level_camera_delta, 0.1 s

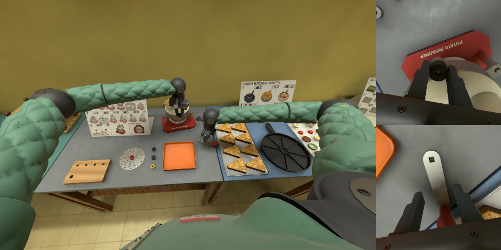R 125 679 487, 0 100 0, 52 0 86, 45. L -54 567 604, 0 100 0, -94 0 35, 26. Base. Head -14 47. Camera 738, 0 74 67, 100 0 0

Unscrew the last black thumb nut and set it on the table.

R500500500 L501500500500445500475 B500500500
